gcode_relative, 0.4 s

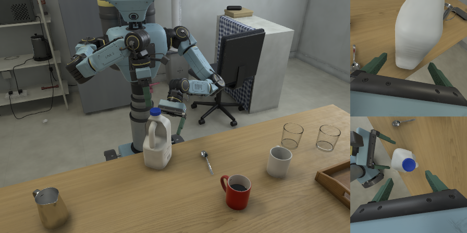R 556 -102 289, 19 4 -98, 96 -19 18, 86. L 520 -27 109, 60 -55 -58, -67 -74 0, 110. Camera 1426 -319 784, -79 29 -54, 36 93 -2

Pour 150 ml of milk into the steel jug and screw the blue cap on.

T1 G91 G1 X-41.1 Y-40.7 Z17.1 A0.8 B-11.6 C6.1 S90.3
T2 G91 G1 X-32.1 Y43.4 Z41.7
